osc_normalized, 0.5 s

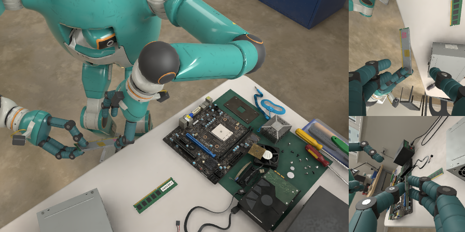R 539 75 177, 23 95 -24, 48 -32 -82, 0, tips 0 -9 145, 12 9 146, -12 8 146. L 519 163 245, -2 -47 -88, 89 40 -24, 61, tips 0 45 146, 12 -33 147, -12 -32 146. Camera 930 337 835, -61 -5 -79, -9 100 0

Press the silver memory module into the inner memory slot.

[0.000, -0.001, -0.003, -0.037, -0.347, 0.062, 1.00, 0.000, 0.000, 0.000, 0.000, 0.000, 0.000, 0.000, 0.000, 0.000, 0.057, 0.096, -0.041, -0.249, -0.117, -0.248, 0.52, 0.000, -0.107, 0.000, 0.000, 0.044, 0.000, 0.000, 0.037, 0.000]
